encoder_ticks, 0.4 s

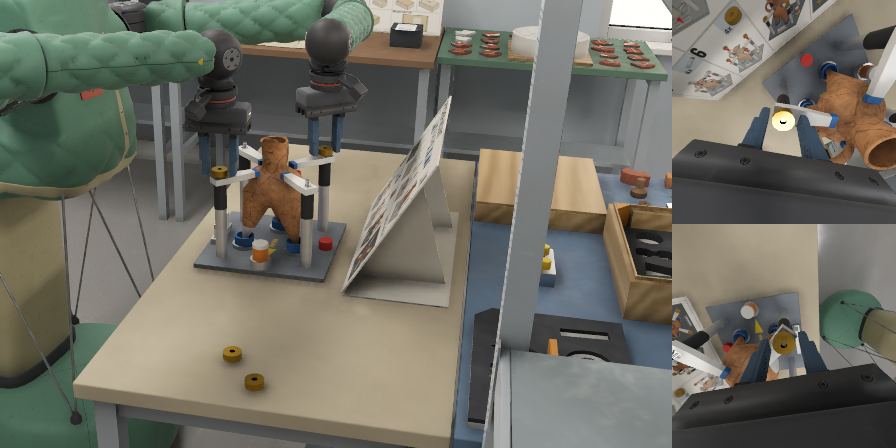R joints 126 63 -117 131 106 -84 142, 571 -281 192, 0 0 -100, -98 -20 0, 39. L joints 97 20 -86 100 97 -95 -140, 712 -98 191, 0 0 -100, -66 -75 0, 39. Torso joints 525. Camera 1192 -1593 752, -26 87 -42, 95 30 3
3484,2760,718,3534,3248,1092,3664,39,3146,2272,1072,3188,3150,967,450,39,525

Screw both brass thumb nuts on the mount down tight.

3452,2765,753,3532,3242,1076,3076,39,3162,2275,1051,3189,3164,985,1039,39,526
